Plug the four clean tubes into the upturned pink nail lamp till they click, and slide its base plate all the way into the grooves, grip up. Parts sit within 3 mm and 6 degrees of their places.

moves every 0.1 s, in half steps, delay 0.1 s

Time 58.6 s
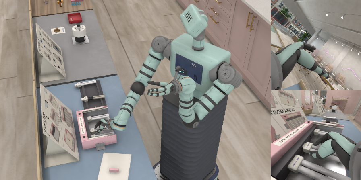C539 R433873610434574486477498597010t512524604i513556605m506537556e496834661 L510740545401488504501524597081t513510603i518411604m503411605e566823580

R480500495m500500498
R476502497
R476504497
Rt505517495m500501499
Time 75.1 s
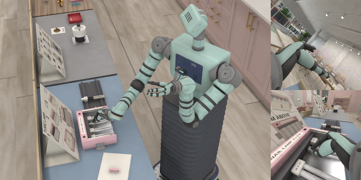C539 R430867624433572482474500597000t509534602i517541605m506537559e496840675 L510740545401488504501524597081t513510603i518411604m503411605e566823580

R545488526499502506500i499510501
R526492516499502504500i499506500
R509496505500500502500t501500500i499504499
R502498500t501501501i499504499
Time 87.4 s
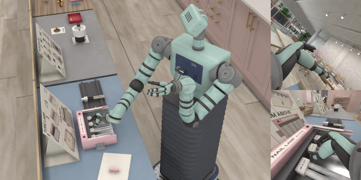C539 R425872622433572482475500597017t508521603i513563605m506538553e494838672 L510740545401488504501524597081t513510603i518411604m503411605e566823580

Rt501496500i500505500m500500501
Rt503492501i500504500m500499504
R504496503t504492501i500501500m500498506
R512498504500502500500t503496501m500499506e498500502
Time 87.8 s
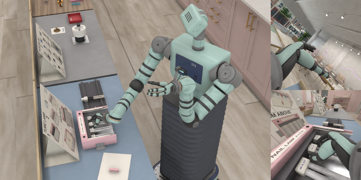C539 R425872622433572482475500597024t510516604i513567605m506537555e494838672 L510740545401488504501524597081t513510603i518411604m503411605e566823580

R519500507502502502500i500500501m500500505e499502504
R521500507504502503500
R520498505t501501500i500498500m500500502
R514498504502502500500
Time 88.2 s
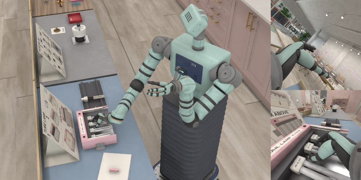C539 R429873623432572484476499597026t512513604i513567606m506537561e495839673 L510740545401488504501524597081t513510603i518411604m503411605e566823580

hold
R504498501
hold
hold
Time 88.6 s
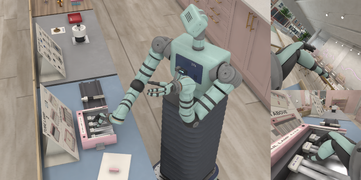C539 R430873623432572485477498597024t513514604i513565605m506536562e495840673 L510740545401488504501524597081t513510603i518411604m503411605e566823580

hold
Rt500504500i500496500
hold
Rt500504500i500495500
Rt500504500i500496500
Ri500496500
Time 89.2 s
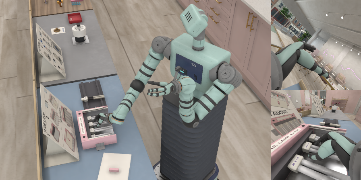C539 R430873623432572485477498597019t513517604i513561605m506536562e495840673 L510740545401488504501524597081t513510603i518411604m503411605e566823580

Rt500503500i500496500
Rt500503500i500496500
Rt500504500i500495500
Rt500499500i500499500
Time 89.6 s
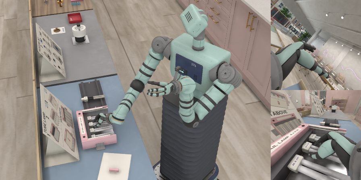C539 R430873623432572485477498597014t513520604i513557605m506536562e495840673 L510740545401488504501524597081t513510603i518411604m503411605e566823580

Rt500506499i501493498
Rt501514496i502486495m500500497
Rt502519495i503482494
hold
R508494503i503482494m500500497
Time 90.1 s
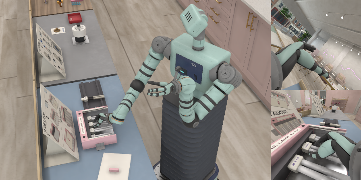C539 R430873623432572485477498597011t513522604i513555605m506537560e495840673 L510740545401488504501524597081t513510603i518411604m503411605e566823580

R506494503
R498496500m500500497
R490498497
R484500496m500500497
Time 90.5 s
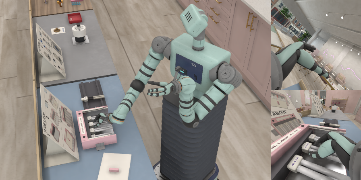C539 R430873623432572485477498597011t513522604i514555605m506537557e496840673 L510740545401488504501524597081t513510603i518411604m503411605e566823580

R478502495
R475504493
R475504493
R478504495t505517495m500501499
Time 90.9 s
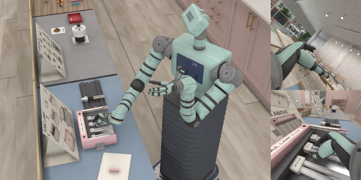C539 R428873623432572486477498597011t509523604i513556605m506537554e495838671 L512739546401487504501524597081t513510603i518411604m503411605e566823580

hold
hold
R478504497
R476504497
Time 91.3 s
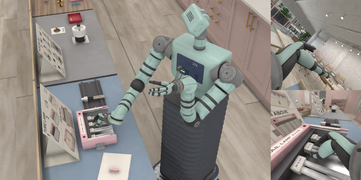C539 R428873623432572486478498597011t509524604i512556605m506538553e494838671 L512739546401487504501524597081t513510603i518411604m503411605e566823580

R476506497
R474508496
hold
hold
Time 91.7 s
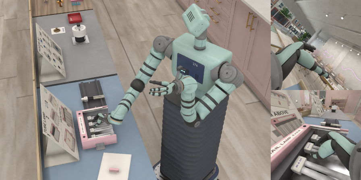C539 R428873623432572486478498598011t509523604i512556605m506538553e494838671 L512739546401487504501524597081t513510603i518411604m503411605e566823580

hold
R484506498
R494502501
R502500502
R506498503
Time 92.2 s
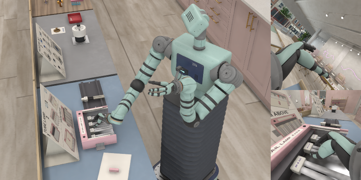C539 R428873623432572486478498597011t510523604i513556605m506538553e495838671 L511739545401488504501524597081t513510603i518411604m503411605e566823580

R506496503
hold
hold
Rt501512497i501487497
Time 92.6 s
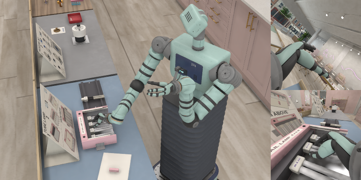C539 R429873623432572486477498597011t512522604i514555605m506538553e495839673 L510740545401488504501524597081t513510603i518411604m503411605e566823580

Rt500507498i500492498
hold
Rt500506499i500494499
Rt500503500i500498500
Rt500501500i500501500
Rt500499500
Rt500499500i501502500
Rt500498500i501502500
Rt500495500i500506500m500500501
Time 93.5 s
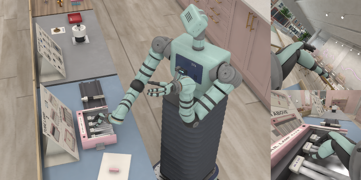C539 R429873623432572485477498597015t512520604i513558606m506538553e495839673 L510740545401488504501524597081t513510603i518411604m503411605e566823580

Rt501496500m500499505
Ri499503500m500500505
Rm500500505
R502494502m500500505
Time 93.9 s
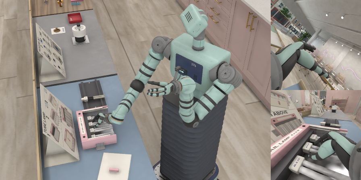C539 R429873623432572485477498597021t512516604i513563606m506537557e495839673 L510740545401488504501524597081t513510603i518411604m503411605e566823580

R508480503
R514462504
R517442506e492500511
R519428509500502502500e504504503
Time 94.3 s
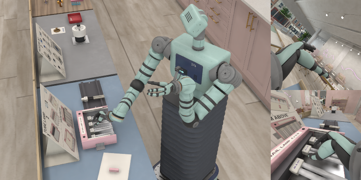C539 R431867624432572485477498597021t512516604i513563606m506537562e495840674 L510740545401488504501524597081t513510603i518411604m503411605e566823580

R509432519499512504500e520508489
R497446534499522504500
R488468541501528506500
R482486544501530508500
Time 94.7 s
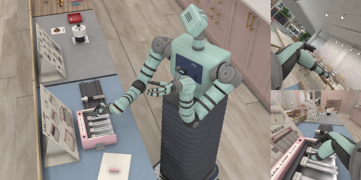C539 R431855629429570492487499599021t512516604i513563606m506537562e498841673 L510740545401488504501524597081t513510603i518411604m503411605e566823580

R480492546499532508500
R480492546499532506500
R480492544499532506500
R480490540499528506500
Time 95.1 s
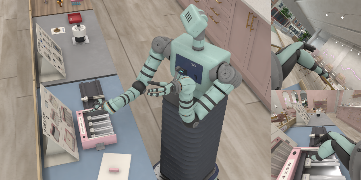C539 R426853640426567509511499599021t512516604i513563606m506537562e498840670 L510740545401488504501524597081t513510603i518411604m503411605e566823580

R486490530499522506500
R491494523499516504500e500494486
hold
R501496504
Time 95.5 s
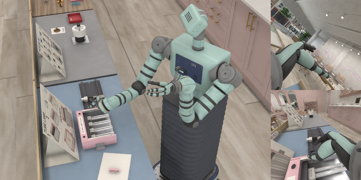C539 R423853646426565520526500597021t512516604i513563606m506537562e498839667 L510740545401488504501524597081t513510603i518411604m503411605e566823580

hold
hold
R502496500500502500500
B502505501
B506513504
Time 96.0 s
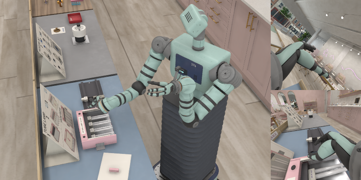C539 R423853646426564520527500596021t512516604i513563606m506537562e498838667 L510740545401488504501524597081t513510603i518411604m503411605e566823580

B511523506
B515532509
B518541511
B521548513
